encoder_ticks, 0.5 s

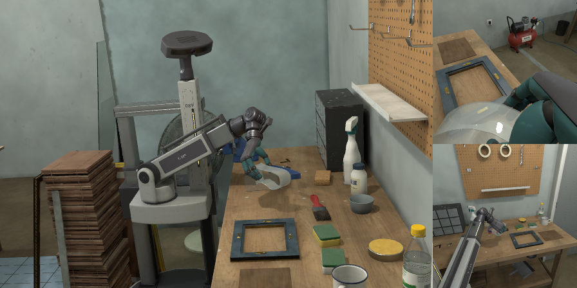R joints -67 117 86 140 100 -64, 394 485 159, 33 47 -82, 66 -74 -16, 36, tips 15 18 122, 21 68 123, 3 69 123, -13 67 120, -28 65 108. Torso joints 455. Camera 2013 525 745, -95 -12 -27, -9 99 -10
1286,3381,86,3644,3184,1321,36,15,18,122,21,68,123,3,69,123,-13,67,120,-28,65,108,455

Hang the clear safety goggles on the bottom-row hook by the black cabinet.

1286,3376,84,3645,3180,1324,21,13,37,118,20,58,121,4,62,121,-13,62,119,-27,65,108,508
